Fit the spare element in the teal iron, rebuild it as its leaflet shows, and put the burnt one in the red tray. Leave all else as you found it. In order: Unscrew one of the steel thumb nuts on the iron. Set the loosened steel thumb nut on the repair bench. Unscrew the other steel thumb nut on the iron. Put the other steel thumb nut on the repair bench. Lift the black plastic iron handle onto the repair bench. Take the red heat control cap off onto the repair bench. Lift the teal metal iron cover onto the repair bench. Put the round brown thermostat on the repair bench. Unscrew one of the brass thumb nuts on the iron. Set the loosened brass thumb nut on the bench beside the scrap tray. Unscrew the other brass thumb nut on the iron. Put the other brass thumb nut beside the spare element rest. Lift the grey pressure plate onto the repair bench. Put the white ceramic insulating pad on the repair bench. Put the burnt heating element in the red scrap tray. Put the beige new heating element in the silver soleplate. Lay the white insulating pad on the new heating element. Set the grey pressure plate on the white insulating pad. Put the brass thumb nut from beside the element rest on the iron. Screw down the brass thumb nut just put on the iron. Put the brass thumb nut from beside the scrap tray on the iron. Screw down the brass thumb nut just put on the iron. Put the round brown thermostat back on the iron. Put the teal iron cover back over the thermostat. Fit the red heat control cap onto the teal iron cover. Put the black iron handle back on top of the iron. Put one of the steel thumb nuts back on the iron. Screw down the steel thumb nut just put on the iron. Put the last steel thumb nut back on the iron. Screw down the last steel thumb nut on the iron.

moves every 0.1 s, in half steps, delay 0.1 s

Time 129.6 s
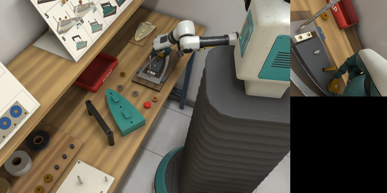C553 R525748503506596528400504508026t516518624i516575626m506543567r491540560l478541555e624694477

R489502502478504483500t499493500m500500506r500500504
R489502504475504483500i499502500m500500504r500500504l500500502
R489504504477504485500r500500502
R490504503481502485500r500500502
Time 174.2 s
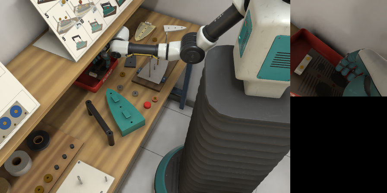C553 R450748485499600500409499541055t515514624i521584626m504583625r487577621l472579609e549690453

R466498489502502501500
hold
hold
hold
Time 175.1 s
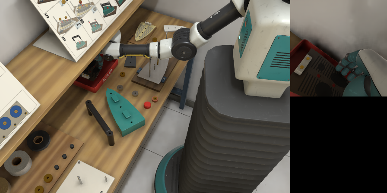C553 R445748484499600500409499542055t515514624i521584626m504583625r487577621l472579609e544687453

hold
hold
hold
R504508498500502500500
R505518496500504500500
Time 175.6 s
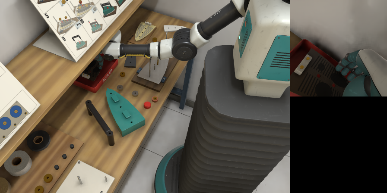C553 R446749484499600500409499542055t515514624i521584626m504583625r487577621l472579609e544687453

R505532496
R502536497
R502536497
R501530498
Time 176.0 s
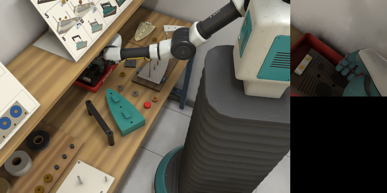C553 R446756484499600500410499544055t515514624i521584626m504583625r487577621l472579609e543685453

R501516498
R503504500
hold
R504496498
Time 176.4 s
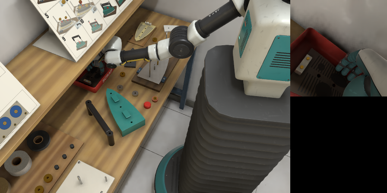C553 R446759484499600500410499544055t515514624i521584626m504583625r487577621l472579609e542684453

hold
hold
Rt501520497i500488499m500494499r500502500l500502500
Rt500506500i500497500m500501500r500508501l500508500
Rt500490500i500508500m500509500r500516500l500512499
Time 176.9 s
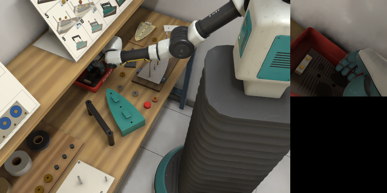C553 R446759484499600500410499544055t515514625i521584626m504583625r487580622l472582609e542685453

Rt500484500i500511500m500512500r500516500l501512498
Rt500482500i500512500
Rt500491500i500505500l500504498
Rl499503499
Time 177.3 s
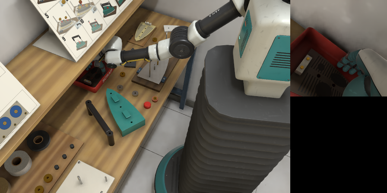C553 R446759484499600500410499544083t515498625i521596626m504594625r487595622l473594607e542685453

hold
R501486498m501501500l500501500
R501464498m501502500
R501446498
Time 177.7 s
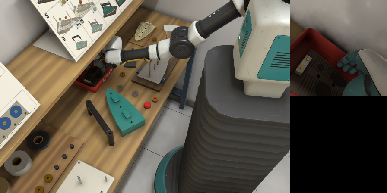C553 R446756484499600500410499544082t515498625i521595626m504595626r487596622l472596606e543686453

R502438497m500501500
R510450507498498503500m500499500
R521470529496496509500
R539488557495494514500
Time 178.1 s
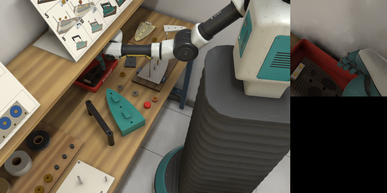C553 R448747486496600499410497543083t515498625i521595626m504595625r487596622l472596607e548689454

R554490581493494515500
R564490594494494511500
R570490596495496506500
R570494593
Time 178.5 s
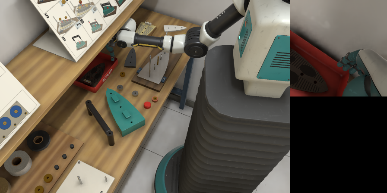C553 R459746504488599495408491539082t515498625i521595626m504595625r487596622l472596607e562695468

R570498593501500498500
R570502593501502496500
R571506592502502494500
R572508590502502494500
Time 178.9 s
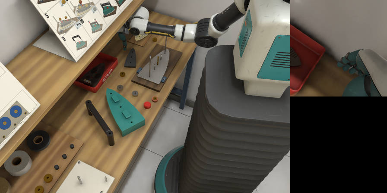C553 R473747522490599495409493540082t515498625i521595626m504595625r487596622l472596607e573694482

R573508593503502492500
R573506593503504492500
R573506593505504494500
R572506590505502494500
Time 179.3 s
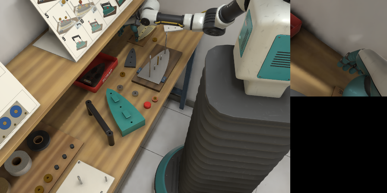C553 R488749541495600498409496542082t515498625i521595626m504595625r487596622l472596607e582689494

R569506588503502492500
R562504580502502494500
R552502567504502495500
R534500541502502497500
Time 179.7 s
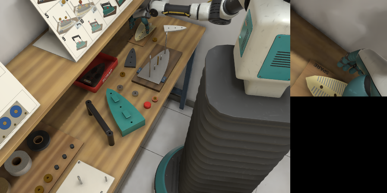C553 R500751558499600499409499542082t515498625i521595626m504595625r487596622l472596607e587683503

R517498518
hold
hold
hold
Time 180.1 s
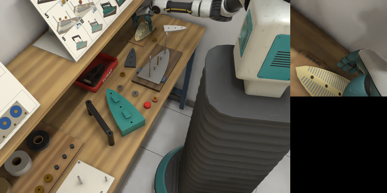C553 R502751560500600500410500543082t515498625i521595626m504595625r487596622l472596607e587682504

hold
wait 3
R501512496
R501526496
R501530496
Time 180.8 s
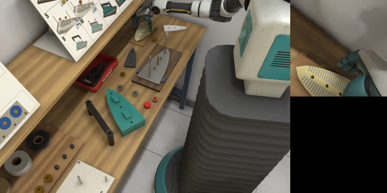C553 R502753560500600500410500543082t515498625i521595626m504595625r487596622l472596607e586682503

R500522497
hold
R501502496
hold
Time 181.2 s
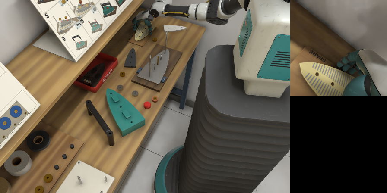C553 R502757560500600500410500543082t515498625i521595626m504595625r487596622l472596607e583684501

hold
Rt500510500i500490500m500488500r500488500l500490503
Rl500489503
Rt500509500i500490500m500488500r500489500l500490502
R501496498t500496500i500490500m500504500r500501500l500488500
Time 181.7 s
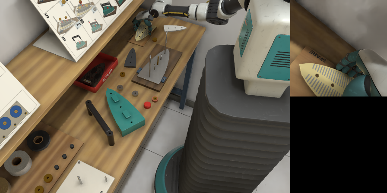C553 R502757560500600500410500543068t515504625i521586626m504587626r487584622l472585610e583684501

Ri500490500l500489500
Rt500499500i500501500m500499500r501500500l500499500
Rt500509500i500501499m500494499r500499500l500505500
Rr500499500
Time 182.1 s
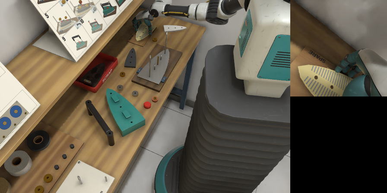C553 R502757560500600500410500543069t515501625i521582626m504587626r488585622l472580610e583684501

Rt500508500i500498500r500499500
Rt500507500m500497500
R500498497t500508500i500497500m500496500l500498500
Rt500509500i500496500m500495500
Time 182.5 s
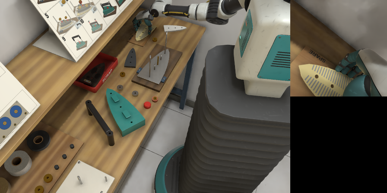C553 R502757560500600500410500543060t515508625i521581626m504585625r488585622l472582609e583684501

R502496497t501510500i500494500m500495500r500499500l500497500
R502496497t501511500
R501494498t501512499i500495499m500494499r500498500
R500492497t500512499
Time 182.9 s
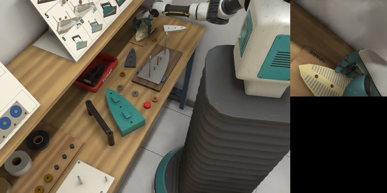C553 R502757560500600500410500543058t515509625i521579626m505585626r488584622l472579609e584683501

R500488497t500514499i500494499r500498500
R500484497502500501500t500515499m500493499r500498500
R500482497t500516498i499493499r500498500
R502480497t501517498m500492499r500497500
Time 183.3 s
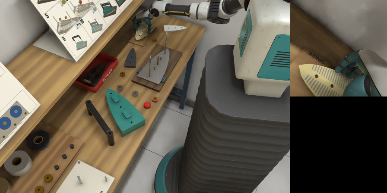C553 R502755560499600500410499543058t515509625i521579625m505585626r488581622l472579609e585683502

R501480498t501519498i499492499
R501482498t501520498i500491499r500497499
hold
Rt501522498i500490499m500491499r500497500
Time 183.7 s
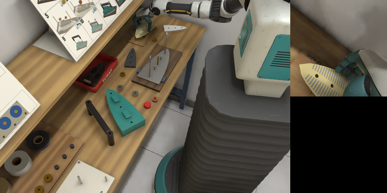C553 R502752560499600501410499543058t516509625i521579625m505585626r488578621l472579609e587683503

Rt501523497i499489498m500490498
hold
R505496496500502500500r500497500
R524496491500516497500
R547494485501534496500
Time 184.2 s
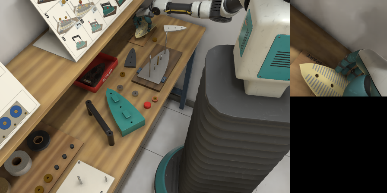C553 R503752560499600500410499544058t516510625i521579625m504585626r488575622l472579609e589683503

R565494477500550497500r500502500
R575494474500556497500
R581496473498560499500
R582498475500564500500r500499500
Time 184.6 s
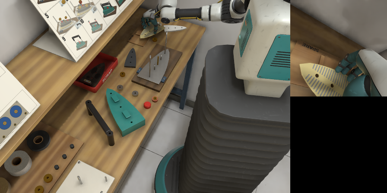C553 R514752556502600500426501568058t516510625i521579625m504585626r488575622l472579609e601684502

R582500475500568500500
R579502475498568499500
R579504475498568499500
R579506475498566499500r500501500
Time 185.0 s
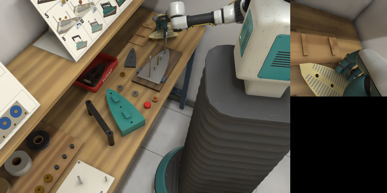C553 R532752551501600499469502595058t516510625i521579625m504585626r488575622l472579609e615682501

R578508477500566497500
R573508477500566497500
R553512483500554497500
R530516487500538500500
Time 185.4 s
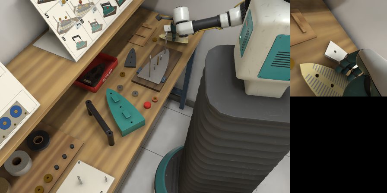C553 R547754547501600499513501599058t516510625i521579625m504585626r488576622l472579609e619683498

R510522493500522500500
R502528497498510499500
R498522499
hold
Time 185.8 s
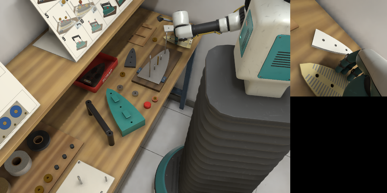C553 R550758546500600498526501597058t516510625i521579625m504585626r488576622l472579609e617687495

hold
hold
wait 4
R498498499t500522497i500490499m500491498
Rt500513499i500496500m500495499r500505500l500504500
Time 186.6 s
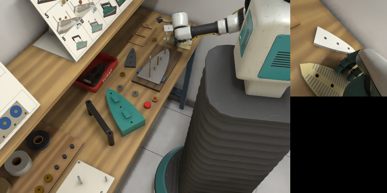C553 R550760546501600498526502597058t516510625i521580625m504585626r488576622l472579609e616688494

Rt499500500i500506501m500502500r500512500l500511500
R498496499t499494500i500510500m500505500r500514500l500512499
Rt499492500i500511500
Rl501503499
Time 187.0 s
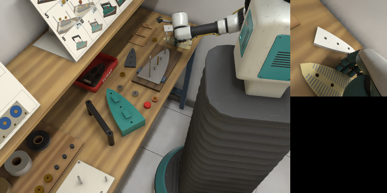C553 R550760546501600498526502597068t515506625i521588626m504589625r488589622l472591609e616687494

Rt500497500i500502500
Rl500501500
R498490499500498500500t500501500
R496472499500494500500
R493452500500484500500
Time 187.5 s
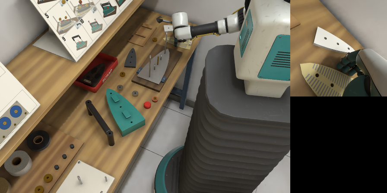C553 R550759546501600498525502597073t515503625i521591626m504590625r488590622l473591608e617686495

R487432500502468501500
R484428501500458500500
R483436499500460500500
R484454498498472499500
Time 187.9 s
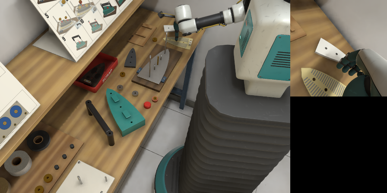C553 R548747546501600499503501600072t515504625i521590626m504590625r488590622l473591609e623672507

R490476497500486500500
hold
hold
hold
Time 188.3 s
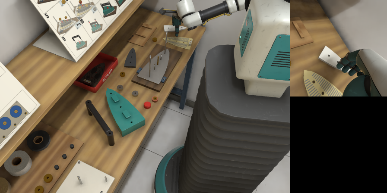C553 R546743546501600499494501600072t515504625i521590626m504590625r488590622l473591609e624668511

B499496500
B496488501
B494479501
B492473502
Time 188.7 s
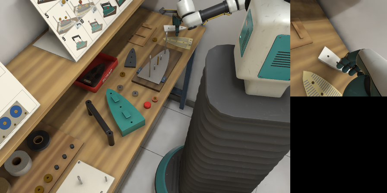C553 R547742548501600499494501600072t515504625i521590626m504590625r488590622l473591609e625668515

B491471502
B492473502
B494480501
B497489500
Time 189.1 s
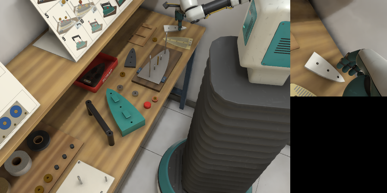C553 R551743560501600498494502600072t515504625i521590626m504590625r488590622l473591609e628668524

hold
hold
hold
hold
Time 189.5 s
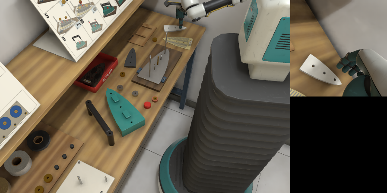C553 R551742561501600499494501600072t515504625i521590626m504590625r488590622l473591609e629668526

hold
hold
hold
hold
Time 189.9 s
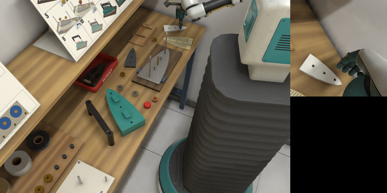C553 R552743562501600499494501600072t515504625i521590626m504590625r488590622l473591609e629668527

hold
hold
R498500496498482499500t500497500i500503500m500503500r500504500l500504499
R495506494497462498500
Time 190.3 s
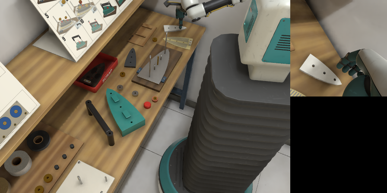C553 R552743561501600499493501600072t515503625i521591626m504590625r488590622l473591609e630667527

R493510490496440499500r500503500
R492512487494428498500
R492512484494422498500
R489514482494420498500
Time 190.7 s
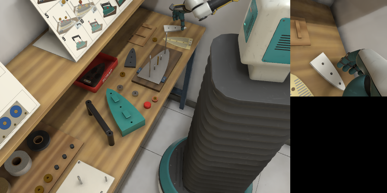C553 R551745560504600496453505588078t515501625i521593626m504593625r488594622l472595607e631654534

R489514482494420498500
R489512482495422496500
R492508484495430496500
R496506489494442498500
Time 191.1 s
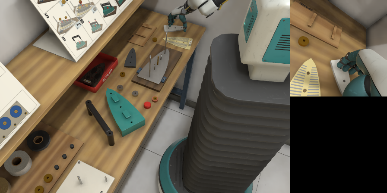C553 R549749556508600496414509551078t515501625i521593626m504593625r488594622l472595607e630649536

R497504490494448498500
R497502490497452500500
R496500489499456502500
R498500489499458502500
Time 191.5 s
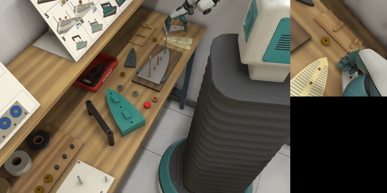C553 R549750555510599496402511518078t515501625i521593626m504593625r488594622l472595607e627647538

R498498489500458500500
R501500486500458500500
R501500483502456501500
R502500481502456501500
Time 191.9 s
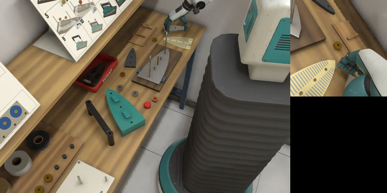C553 R548751553510599499401510489078t515501625i521593626m504593625r488594622l472595607e622645540

R502500481502452501500
R501500483499446502500
R499500482496440502500
R501500483495432504500
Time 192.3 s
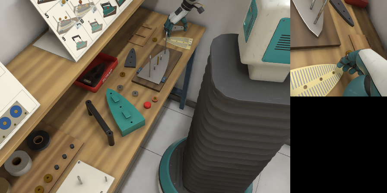C553 R549752551509600503410509457078t515501625i521593626m504593625r488594622l472595607e620649539

R502500481492426507500
R502500481492422507500
R503502480494422508500
R505502484496432505500
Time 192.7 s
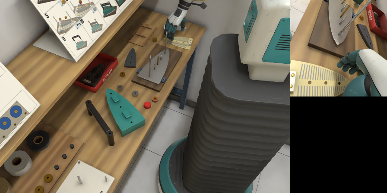C553 R549753547503600501443503418078t515501625i521593626m504593625r488594622l472595607e615661535

R504502488498446503500
R503498492499466502500
R501498496
hold
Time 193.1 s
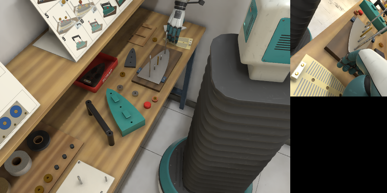C553 R549753545500600500472500404078t515501625i521593626m504593625r488594622l472595607e611667532

R500496497500500500500
hold
hold
hold
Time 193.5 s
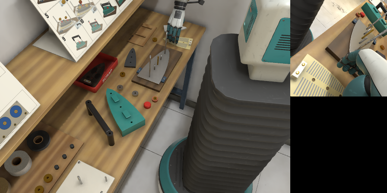C553 R549754545500600500472500404078t515501625i521593626m504593625r488594622l472595607e611667532

hold
R501498498
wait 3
R501514498
R500532500
R500538497
R498530496
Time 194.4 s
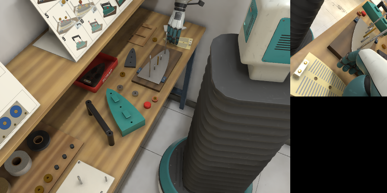C553 R550757545500600499472499404078t515501625i521593626m504593625r488594622l472595607e610670530

R500516497
hold
hold
R500498500t500504500i500495500m500494501r500494500l500491502
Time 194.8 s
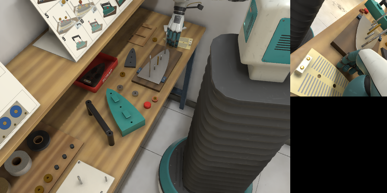C553 R549761545500600499472499404078t515500625i521593626m504593625r488594622l472595607e607674527

R500496500t500511500i500489500m500488500r500488500l500482502
Ri500489500r500488500
Rt500510500i500489500m500488500r500488500l500487500
Rt500499500i500500499m499500500r500496500l500503500
